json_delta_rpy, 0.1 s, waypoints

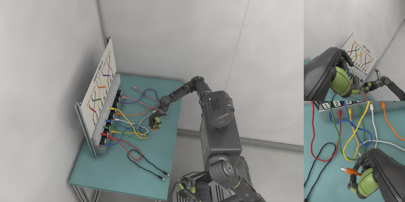R 376 -220 126, -4 71 -70, 78 -42 -47, 3, tips 18 33 107, 18 56 109, 7 45 63, -10 43 56, -22 42 51. L 209 180 250, 8 -99 9, -87 -11 -49, 17, tips 17 -25 106, 17 -69 108, 6 -44 75, -10 -40 66, -21 -39 59. Base. Camera 370 875 1746, 1 -64 -77, -100 0 -2

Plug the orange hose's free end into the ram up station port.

{"right": {"position": {"x": 25.6, "y": -16.6, "z": 54.6}, "rotation": {"roll": 9.6, "pitch": 13.3, "yaw": -11.8}, "grip": 0.00, "thumb": {"thumb_x": 0.4, "thumb_y": 10.0, "thumb_z": -6.2}, "index": {"index_x": 3.0, "index_y": -15.0, "index_z": -10.0}, "middle": {"middle_x": 0.0, "middle_y": -0.9, "middle_z": 0.7}, "ring": {"ring_x": -0.1, "ring_y": 0.3, "ring_z": -0.3}, "little": {"little_x": 0.9, "little_y": -1.4, "little_z": 0.7}}, "left": {"position": {"x": 0.0, "y": -0.1, "z": 0.2}, "rotation": {"roll": -0.3, "pitch": 0.0, "yaw": 0.0}, "thumb": {"thumb_x": -0.1, "thumb_y": 0.2, "thumb_z": 0.1}, "index": {"index_x": -0.4, "index_y": 0.0, "index_z": 0.0}, "middle": {"middle_x": 0.0, "middle_y": -0.1, "middle_z": 0.3}, "little": {"little_x": 0.5, "little_y": 0.1, "little_z": -0.6}}, "base": {"forward": 0.2, "left": -0.8, "turn_left": 0.0}}
